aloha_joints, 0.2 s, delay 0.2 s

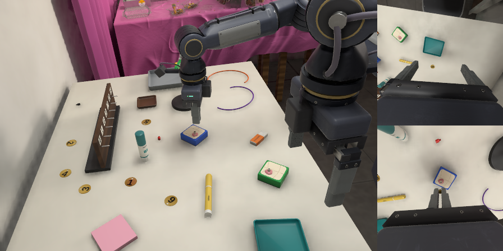R joints 45 52 54 64 -60 83 -158, 559 -423 87, 0 0 -100, -30 -96 0, 7. L joints -40 33 -4 75 -14 85 39, 446 -6 269, 0 0 -100, 0 100 0, 110. Torso joints 424. Base. Camera 644 296 598, -7 -80 -59, -99 14 -8
[-0.692, 0.572, -0.073, 1.303, -0.244, 1.480, 0.675, 1.00, 0.778, 0.901, 0.938, 1.109, -1.044, 1.454, -2.756, 0.06, 0.424, 0.000, 0.000, 0.000]

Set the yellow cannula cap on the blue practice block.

[-0.692, 0.573, -0.072, 1.302, -0.244, 1.481, 0.675, 1.00, 0.778, 0.913, 0.922, 1.115, -1.053, 1.428, -2.705, 0.04, 0.424, 0.000, 0.000, 0.000]
